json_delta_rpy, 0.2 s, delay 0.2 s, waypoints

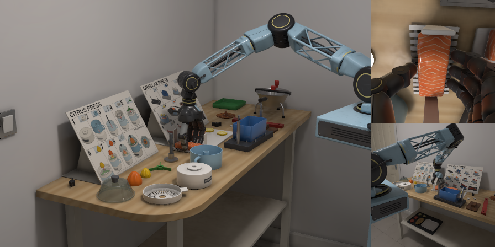R 761 291 37, 0 -3 -100, 28 -96 3, 57, tips 0 -41 176, 30 39 178, 0 39 178, -30 39 178. Base. Camera -857 1964 813, 67 -68 -28, -71 -70 0

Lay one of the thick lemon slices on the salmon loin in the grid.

{"arm": {"position": {"x": -1.0, "y": 0.7, "z": 20.5}, "thumb": {"thumb_x": 0.0, "thumb_y": -0.3, "thumb_z": 0.0}, "index": {"index_x": 0.0, "index_y": 0.2, "index_z": 0.1}, "middle": {"middle_x": 0.0, "middle_y": -0.1, "middle_z": 0.0}, "ring": {"ring_x": 0.0, "ring_y": 0.3, "ring_z": 0.0}}}
